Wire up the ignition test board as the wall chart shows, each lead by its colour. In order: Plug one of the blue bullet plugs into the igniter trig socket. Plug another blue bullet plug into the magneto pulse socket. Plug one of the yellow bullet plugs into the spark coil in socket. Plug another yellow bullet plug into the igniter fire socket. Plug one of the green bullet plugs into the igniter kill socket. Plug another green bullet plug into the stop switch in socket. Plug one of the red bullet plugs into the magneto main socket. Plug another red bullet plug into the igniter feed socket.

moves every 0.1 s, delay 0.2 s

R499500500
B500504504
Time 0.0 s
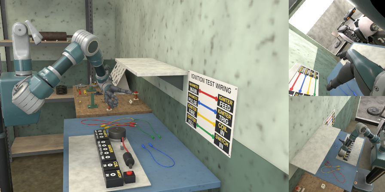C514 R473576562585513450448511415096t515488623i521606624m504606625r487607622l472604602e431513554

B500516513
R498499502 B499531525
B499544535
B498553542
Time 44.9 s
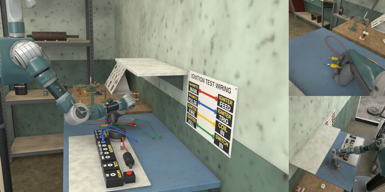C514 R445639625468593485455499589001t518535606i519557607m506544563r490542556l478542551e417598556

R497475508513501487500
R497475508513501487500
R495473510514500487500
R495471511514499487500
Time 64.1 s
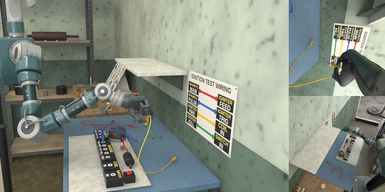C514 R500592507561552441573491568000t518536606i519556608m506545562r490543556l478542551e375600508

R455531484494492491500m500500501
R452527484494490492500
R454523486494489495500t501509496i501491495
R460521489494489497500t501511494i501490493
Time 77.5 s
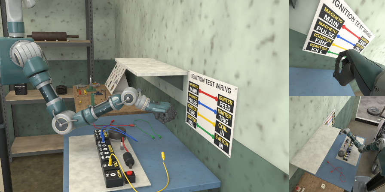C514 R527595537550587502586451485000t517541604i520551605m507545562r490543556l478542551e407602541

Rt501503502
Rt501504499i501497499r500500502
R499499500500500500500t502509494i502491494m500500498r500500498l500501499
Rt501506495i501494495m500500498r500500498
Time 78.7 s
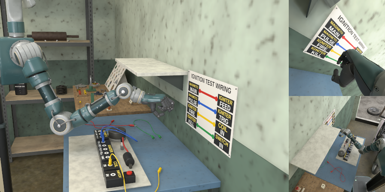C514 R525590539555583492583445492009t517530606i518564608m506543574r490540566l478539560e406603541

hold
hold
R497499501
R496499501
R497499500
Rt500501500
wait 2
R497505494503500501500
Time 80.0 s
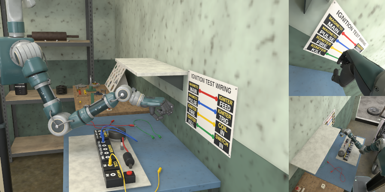C514 R523596533551586498585449488008t517531606i518564608m506543574r490540566l478539560e403604538

R489534464514501510500
R489534463514501511500
R489535463513502512500
R490536465512502512500
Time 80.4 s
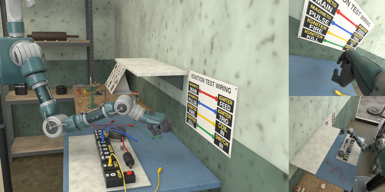C514 R519611519537592514592467479008t517531606i518564608m506543574r490540566l478539560e402602529

R491538468512502512500
R492537473511502511500
R494534479509502510500
R496527487507502508500
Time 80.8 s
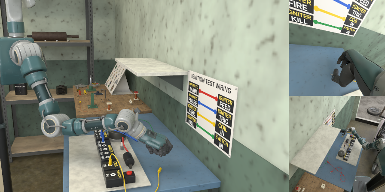C514 R516628505520593530595489472008t517531606i518564608m506543574r490540566l478539560e405598521

R497518494505501506500
R498508498502501503500
R498502500
hold
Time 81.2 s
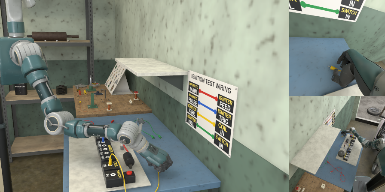C514 R515636501512592537595500470008t517531606i518564608m506543574r490540566l478539560e409595519

hold
R499505501
R498511501
R498512501
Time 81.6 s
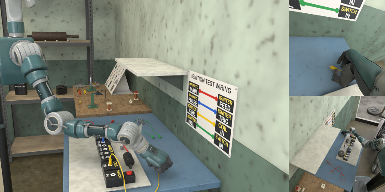C514 R515638501512593536595500470008t517531606i518564608m506543574r490540566l478539560e409595520

R498509500
R498505500
R498502501
R499500501
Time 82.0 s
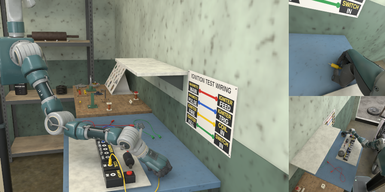C514 R515642501512593536595500470008t517531606i518564608m506543574r490540566l478539560e409595520

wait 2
Rt500502500i500498500
Rt500504500i501495500
R498500500
Rt500503500i501495500
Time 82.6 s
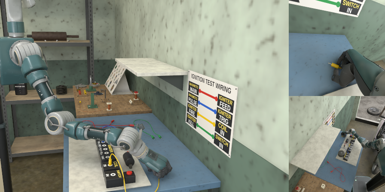C514 R515642501512593536595500470007t518532606i518563608m506543574r490540566l478539560e409595520

Ri500495500
R499500501t500497500i500499500
Rt500502498i500496498m500500499r500500499l501500499
Rt501507495i502493495m500500497r500500497l501500497
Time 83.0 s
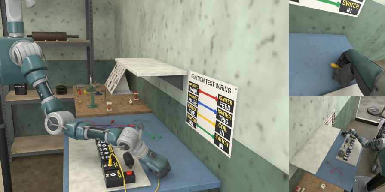C514 R515642501512593536595500470002t518534606i518558608m506543574r490540566l478539560e409595520

Rt501511495i502491495
Rm500500497r500500497l501500497
Rt500507498i500493498m500500497r500500497l501500498
Rt500503499i500496499m500500497l500500498
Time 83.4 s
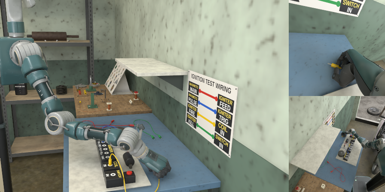C514 R515642501512593536595500470000t518535605i519557607m506543571r490540563l479539557e409595520

Rm500500497r500500497l500500498
R498498500t501506497i501494497m500500497l500500498
R498490501t501507497i501493497m500500497r500501497l500501498
R499479503498500499500i501494497m500500497l500501498
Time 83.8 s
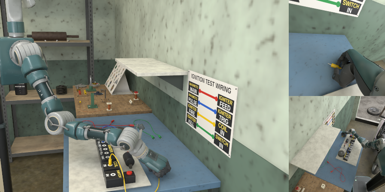C514 R515642501512593536595500470000t518535606i519557607m507543567r490540560l479540554e409595520

R500468509493499498500r500501498
R499463518489498498500m500501498r500501498l500501499e494506506
R497463524485498498500t501507496i501493496l500501499
R494467527483498498500t501509495i502492495m500501499r500501499
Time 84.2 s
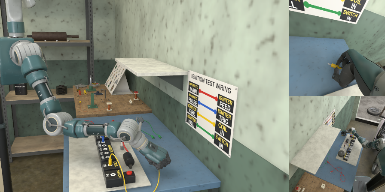C514 R515631505514595528596495471000t518535606i519557608m507544564r490541557l478541552e406597521

R491470525482498499500t501511494i502490494m500501499r499502499
R488472523482498499500t501512494i502489494
R485474520482498499500t502514493i503487493
R482476518482498500500t502515492i503486492
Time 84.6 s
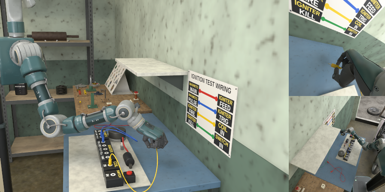C514 R512619513516598506596486476000t518535605i519556607m507545563r490542556l478542551e402600523

R480478514482499501500i503486491
R479480511482499501500t502517491i503485491
R477482509482499502500
R474484507482498502500
